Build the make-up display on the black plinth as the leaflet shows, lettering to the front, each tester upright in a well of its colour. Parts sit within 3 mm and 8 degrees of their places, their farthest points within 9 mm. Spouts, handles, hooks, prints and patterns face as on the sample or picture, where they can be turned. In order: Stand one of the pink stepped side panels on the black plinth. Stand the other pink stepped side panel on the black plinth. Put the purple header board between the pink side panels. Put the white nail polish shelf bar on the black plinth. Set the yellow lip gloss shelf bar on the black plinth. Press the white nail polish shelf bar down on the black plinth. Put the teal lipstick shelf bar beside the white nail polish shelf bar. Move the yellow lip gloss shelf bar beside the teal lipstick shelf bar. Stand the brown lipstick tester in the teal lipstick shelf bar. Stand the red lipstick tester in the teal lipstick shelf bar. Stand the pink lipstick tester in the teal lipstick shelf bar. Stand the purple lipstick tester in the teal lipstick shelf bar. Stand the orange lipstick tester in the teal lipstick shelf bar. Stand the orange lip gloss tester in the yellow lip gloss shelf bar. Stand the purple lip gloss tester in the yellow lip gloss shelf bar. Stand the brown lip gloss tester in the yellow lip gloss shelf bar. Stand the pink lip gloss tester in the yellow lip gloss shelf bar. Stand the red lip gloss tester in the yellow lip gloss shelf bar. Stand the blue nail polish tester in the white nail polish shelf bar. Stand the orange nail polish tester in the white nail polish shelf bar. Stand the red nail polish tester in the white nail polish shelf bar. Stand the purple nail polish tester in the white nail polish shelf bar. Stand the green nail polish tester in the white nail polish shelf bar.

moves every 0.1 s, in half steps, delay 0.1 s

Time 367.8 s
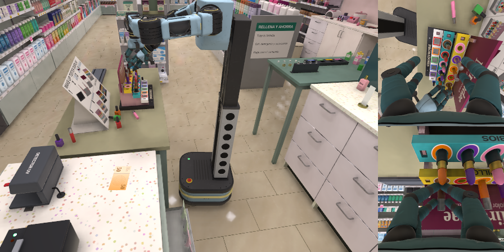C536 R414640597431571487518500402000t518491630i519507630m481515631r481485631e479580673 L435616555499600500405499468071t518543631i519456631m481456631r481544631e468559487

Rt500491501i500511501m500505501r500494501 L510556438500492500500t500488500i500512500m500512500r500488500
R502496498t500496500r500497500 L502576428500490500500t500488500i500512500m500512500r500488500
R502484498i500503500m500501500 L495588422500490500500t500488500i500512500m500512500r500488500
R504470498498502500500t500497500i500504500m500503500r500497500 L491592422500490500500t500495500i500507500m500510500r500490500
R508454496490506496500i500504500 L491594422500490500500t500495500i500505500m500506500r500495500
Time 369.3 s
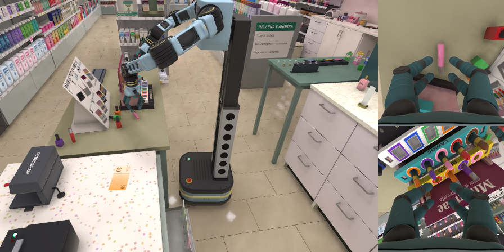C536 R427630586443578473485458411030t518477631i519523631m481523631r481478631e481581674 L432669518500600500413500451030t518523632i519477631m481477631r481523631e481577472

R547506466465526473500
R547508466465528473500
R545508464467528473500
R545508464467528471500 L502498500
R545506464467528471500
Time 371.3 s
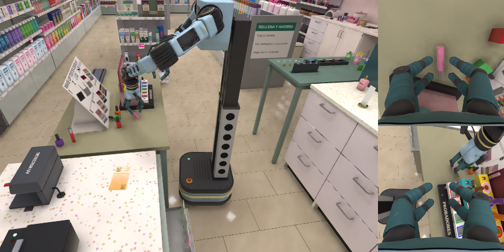C536 R463639557480575437403476502030t518477631i519523631m481523631r481478631e494604666 L432672518500600500413500450030t518523631i519477631m481477631r481523631e481579473

R529534481483522465500
R520532487487518472500
R512526494489512478500
R506516498
R502508500498504494500
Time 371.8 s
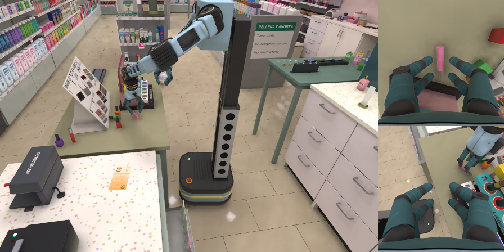C536 R468645553487571431401498516030t518477631i519523631m481523631r481478631e500609664 L432672518500600500413500450030t518523631i519477631m481477631r481523631e481579473

hold
hold
hold
L504512502
L504526502
L504534502
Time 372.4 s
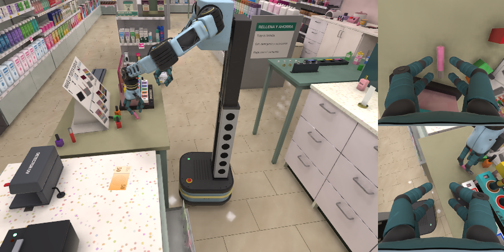C536 R468646553488571431402500518030t518477631i519523631m481523631r481478631e501609663 L432672518500600500413500450030t518523631i519477631m481477631r481523631e481580473

L502536500
L502528500
L502520502t500494500i500506500m500505500r500495500
hold
L502506502t500494500m500505500r500495500
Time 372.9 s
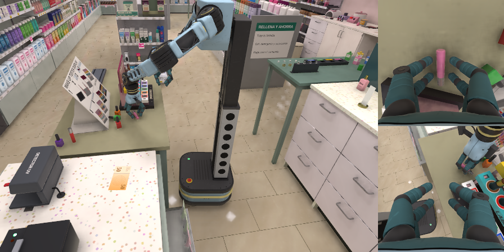C536 R468646553488571431402500518030t518477631i519523631m481523631r481478631e501609663 L432679518500600500413500450028t518522631i519478631m481478631r481523631e481583476

Lt500494500i500506500m500505500r500495500
Lt500494500i500506500m500505500r500495500
Lt500494500i500506500m500505500r500495500
Lt500499500i500501500m500505500r500495500
Lt500496499i500505498m500504499r500496499
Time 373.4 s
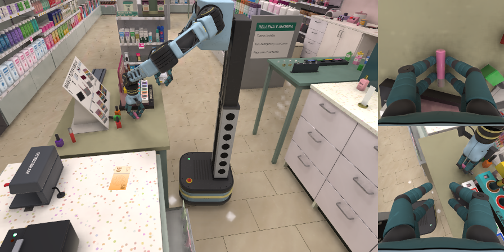C536 R468646553488571431402500518030t518477631i519523631m481523631r481478631e501609663 L432679518500600500413500450014t518514632i519484632m481485631r481516631e481583476

Lt500491496i500513494m500511495r500489495
Lt500487494i500520491m500518492r500483492
Lt500486493i500522490m500519491r500481491
hold
Lt500487494i500521491
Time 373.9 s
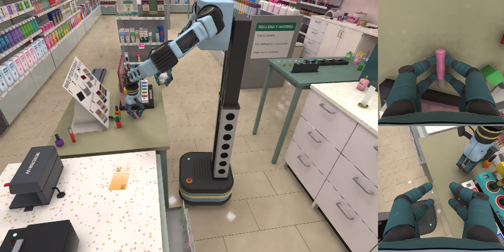C536 R468646553488571431402500518030t518477631i519523631m481523631r481478631e501609663 L432679518500600500413500450011t518513631i519485631m481486631r481513631e481583476

Lt500487495
hold
L504494500
L510482498500504502500
L520476491500514502500
L533478485500526500500
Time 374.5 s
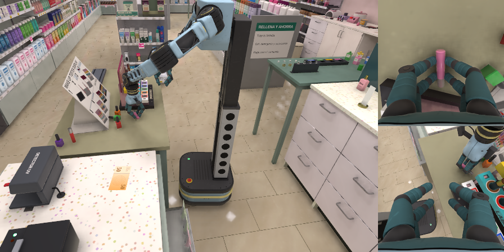C536 R468646553488571431402500518030t518477631i519523631m481523631r481478631e501609663 L432678518500600500413500451011t518513631i519486631m481486631r481513631e482582474

L543486480500536500500
L551494476500542500500e521480467
L555498474500546500500
L557498474500548500500
R502500502 L559500474500548500500
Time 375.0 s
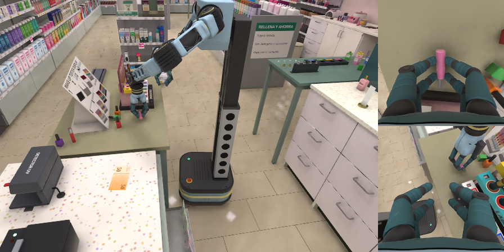C536 R468646553488571431402500518030t518477631i519523631m481523631r481478631e501609663 L440676514499600500404499473011t518513631i519486631m481486631r481513631e485579468

L559500474500548498500
L557500476500546498500
L553502476500544498500
L543510482500536500500
L530520487500524500500
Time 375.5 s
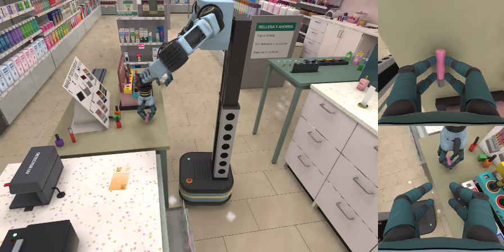C536 R468646553488571431402500518030t518477631i519523631m481523631r481478631e501609663 L451676509500600500400500506011t518513631i519486631m481486631r481513631e492576462

L520522493500514500500
hold
hold
hold
hold
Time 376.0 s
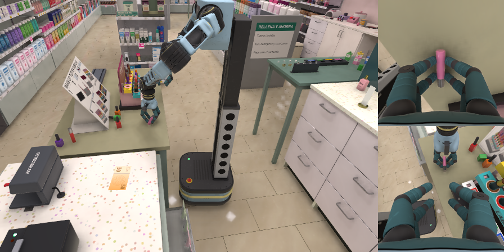C536 R468646553488571431402500518030t518477631i519523631m481523631r481478631e501609663 L455679507500600501402500518011t518513631i519486631m481486631r481513631e494576461

Lt500493497i500511496m500510496r500491496
Lt500499500i500499500m500499500r500499500
Lt500502500i500498500m500498500r500502500
Lt500504500i500496500m500496500r500504500
Lt500507500i500494500m500494500r500507500
Lt500507500i500493500m500494500r500507500
Lt500507500i500493500m500497500r500504500
Li500494500r500501500
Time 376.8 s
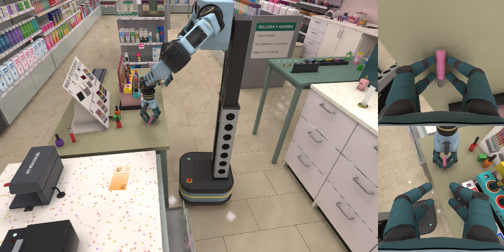C536 R468646553488571431402500518030t518477631i519523631m481523631r481478631e501609663 L455679507500600500402500518022t518520631i519481631m481480631r481520631e494577461

hold
Li500498500
Lt500495499i500508498m500508498r500492498
Lt500489497i500516495m500515495r500485495
Lt500486496i500521493m500519493r500481493
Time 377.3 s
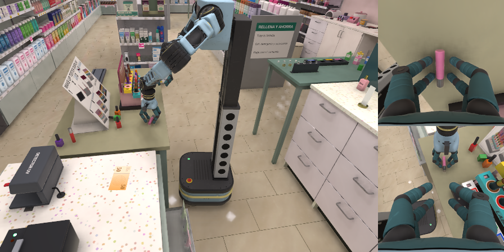C536 R468646553488571431402500518030t518477631i519523631m481523631r481478631e501609663 L455680507500600501402500517026t518522631i519479630m481482630r481518630e494577461

Lt500502501i500497502m500494502r500505502
Li500491503m500491502r500508502
Lt500507502i500490503m500490502r500509502
L500498502t500503501i500494502m500495501r500505501
Li500498500r500501500
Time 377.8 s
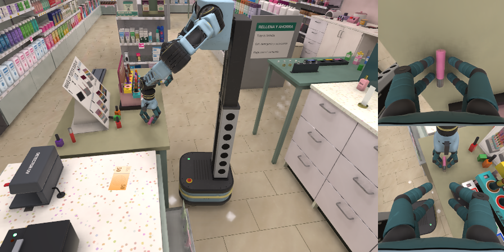C536 R468646553488571431402500518030t518477631i519523631m481523631r481478631e501609663 L455679507500600501402500517026t518521631i519479631m481479631r481521631e494577461

Li500499500m500501500
L502498502t500499500
Li500501500r500499500
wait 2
L502482502
L500462502498498500500t500506500i500494500m500494500r500506500
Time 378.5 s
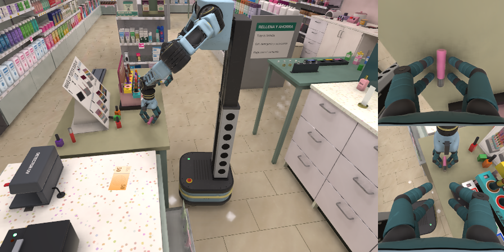C536 R468646553488571431402500518030t518477631i519523631m481523631r481478631e501609663 L455679507500600501402500517026t518521631i519479631m481479631r481521631e493577461

L494428502500490500500t500518500i500482500m500483500r500518500
R502498500 L488402502500482500500t500521500i500479500m500479500r500521500
R502488490 L480382503500474500500i500483500
R499484472 L474370503500470500500
R492502446 L468366503500468498500
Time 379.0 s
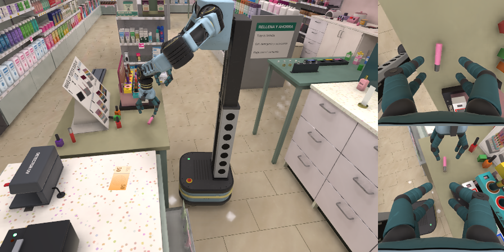C536 R468645552488571431402500518030t518477631i519523631m481523631r481478631e501609663 L453663507499600500400499507065t518541631i519460631m481460631r481540631e496571457

R485528422 L464364503500466498500e500452490
R477556407 L464364503500466498500
R472572399 L464362501500466498500
R468574393498502502500 L466366503500468498500
R468570389e480506381 L468374503500470500500
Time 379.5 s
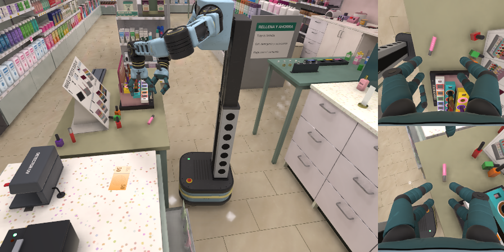C536 R463653535488571431402500517030t518477631i519523631m481523631r481477631e497613648 L445635507499600500401499484069t518543631i519457631m481457631r481542631e497562454

R468564389 L474398505500476500500
R470560397 L482424505500482500500
R477554421500502500500 L490454504500488498500
R486544448
R495530474
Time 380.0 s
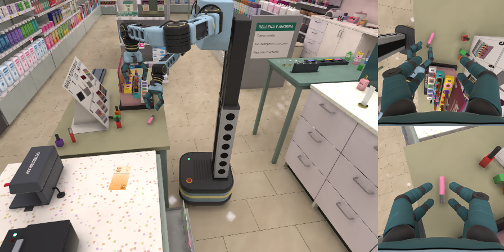C536 R457666515487571431402500518030t518477631i519523631m481523631r481477631e494613624 L440618508500600501405500470069t518543631i519457631m481457631r481542631e496557455

hold
L502498504
hold
hold
hold
hold
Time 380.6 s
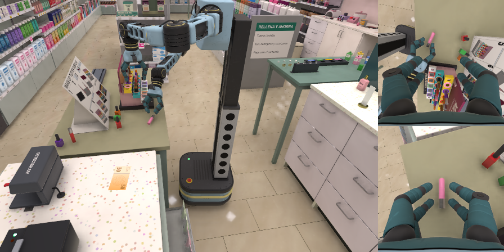C536 R457669512487571431402500519030t518477631i519523631m481523631r481477631e494612619 L440617508500600500405500469069t518543631i519457631m481457631r481542631e495556455

hold
R502498504
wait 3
R500512504
R500524506
R500532506
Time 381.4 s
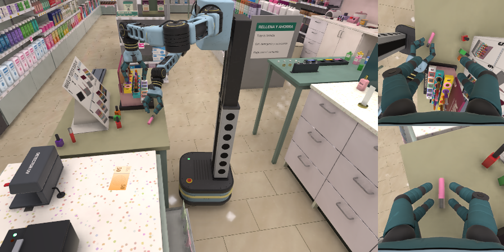C536 R456670513487571431402500519030t518477631i519523631m481523631r481477631e494612619 L440618508500600500405500469069t518543631i519457631m481457631r481542631e495556455

R502532506
R502526504
R502518502t500505500i500495500m500495500r500505500
R502512502
R502506502t500505500i500494500m500495500r500505500
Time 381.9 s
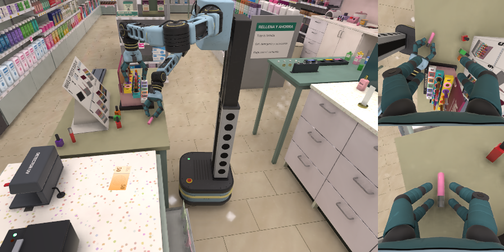C536 R456676513487571431402500519026t518479631i519521631m481521631r481479631e495612617 L440618508500600500405500469069t518543631i519457631m481457631r481542631e495556455

Rt500505500i500494500m500495500r500505500
Rt500505500i500495500m500495500r500505500
Rt500505500i500495500m500495500r500505500
Rt500505500i500495500m500494500r500505500
Rt500505500i500495500m500499500r500501500
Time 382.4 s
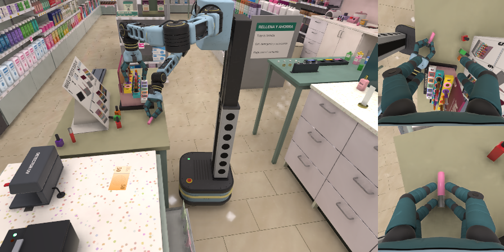C536 R456677513487571431402500519012t518486631i519514631m481516631r481485631e495612617 L440618508500600500405500469069t518543631i519457631m481457631r481542631e495556455

Rt500505500i500495500r500500499
Rt500505500i500494500r500500499
Rt500505500i500494500
Rt500501499i500498499m500496499r500503499
Rt500504497i500493496m500489496r500510497
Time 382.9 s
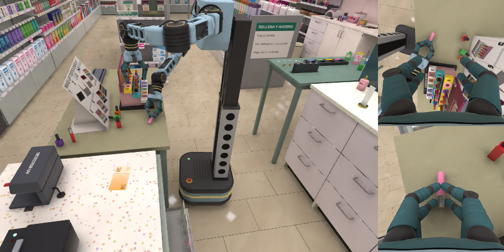C536 R456677513487571431402500519000t518493631i519507632m481516632r481485631e495612617 L440618508500600500405500469069t518543631i519457631m481457631r481542631e495556455

hold
Rt500507497i500488494m500485494r500514495
R502492502t500501500i500498499m500494498r500505499
R502476502
R502458502502498506500
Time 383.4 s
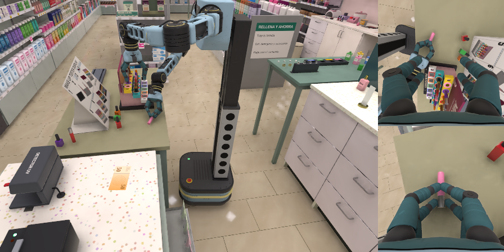C536 R456677513487571431402500519000t518494630i519506630m481515631r481486631e495612617 L440618508500600500405500469069t518543631i519457631m481457631r481542631e495556455

R502446502507492516500t500501499r500505498
R504442506511486526500e481494521
R507444516515480533500
R507448524519476537500
R507450532521474539500
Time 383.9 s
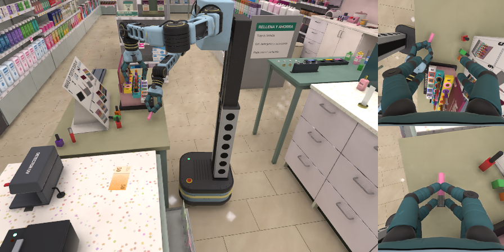C536 R456666514482573434402485510000t518493630i519506630m481515631r481486631e492612622 L440618508500600501405500469069t518543631i519457631m481457631r481542631e495557455

R505452536521474537500
R501454538523474537500
R499454536523474537500
R495452536525474537500
R493454534525472537500
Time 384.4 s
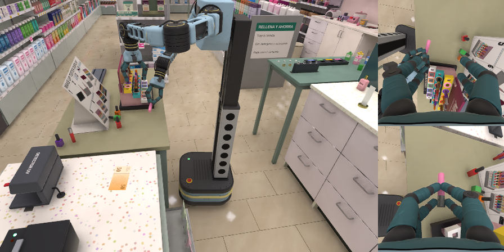C536 R457657521474577441408462491000t518493630i519506630m481515631r481486631e488610628 L440618508500600501405500469069t518543631i519457631m481457631r481542631e495557455

R489454534527472535500
R485454533527472535500
R479454531527472533500
R477456529529472533500e456456506
R473458529529472533500
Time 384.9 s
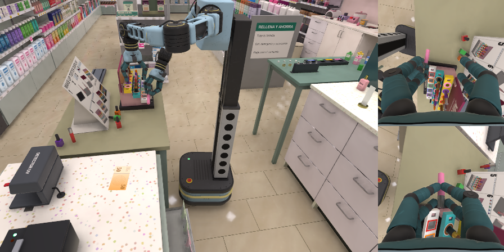C536 R453647528464579451427443462000t518493630i519506630m481515631r481486631e479602632 L440618508500600501405500469069t518543631i519457631m481457631r481542631e495557455

R471458529529474531500
R471458527531474531500
R469458527531472531500
R469460527533472529500
R467462529533472529500
